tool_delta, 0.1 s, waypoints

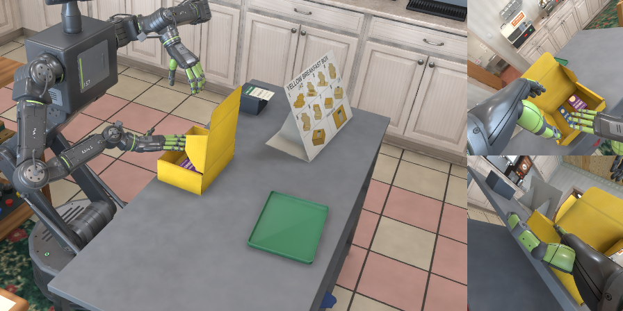R -144 1115 1521, 51 85 10, 83 -52 20, 93, tips 116 43 47, 30 148 92, 4 153 102, -18 145 98, -37 122 87. L -96 831 1537, 8 99 -9, -76 11 64, 90, tips 16 6 125, 21 -99 125, 4 -99 125, -13 -100 121, -28 -99 105. Base. Camera 1946, 5 58 81, 100 -8 0

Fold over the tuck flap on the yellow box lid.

R501490513503502502498t500500500i493496505m500500500r500504494l495500499 L511476480500501503501t499500500i500500501m500500500r500500500l500500500 B500500500
